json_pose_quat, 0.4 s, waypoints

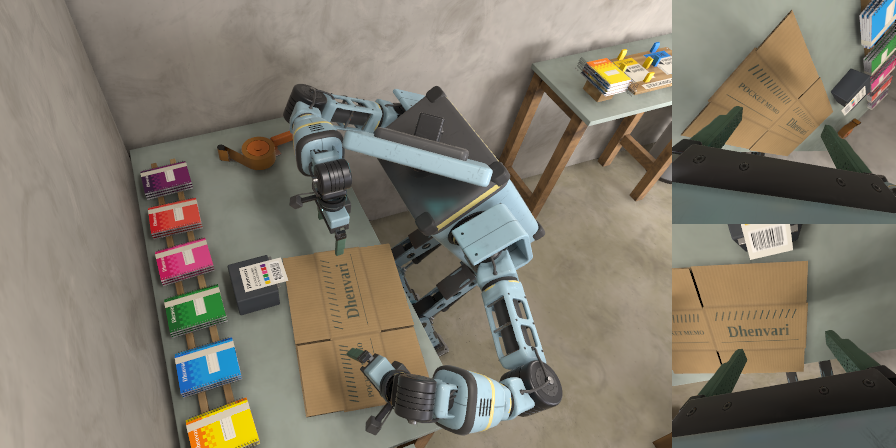R 429 56 187, 0 0 -100, 0 -100 0, 110. L 475 413 143, 10 -59 -80, 40 -71 58, 110. Base. Camera 723 756 1211, -25 -56 -79, -93 37 3
{"right": {"position": [0.429, 0.056, 0.187], "rotation": [0.000, 1.000, 0.000, 0.000], "gripper": 0.110}, "left": {"position": [0.475, 0.413, 0.143], "rotation": [0.316, 0.925, 0.208, -0.015], "gripper": 0.110}, "base": [0.000, 0.000, 0.000]}

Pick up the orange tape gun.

{"right": {"position": [0.428, 0.056, 0.187]}, "left": {"position": [0.566, 0.290, 0.144], "rotation": [0.266, 0.927, 0.250, -0.082]}}
